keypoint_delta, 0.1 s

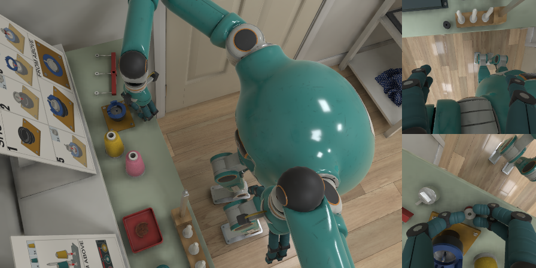R -101 980 564, 1 100 0, 79 -1 -61, 11, tips 0 -15 129, 12 14 131, -12 13 131. L 205 756 174, 0 100 0, -26 0 97, 126, tips 0 75 145, 12 -74 147, -12 -74 147. Base. Camera 989, 8 89 45, 100 -9 0

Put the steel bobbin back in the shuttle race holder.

R499486501509500493492500506t500504498i500495498m500497498 L500500500 B500500500
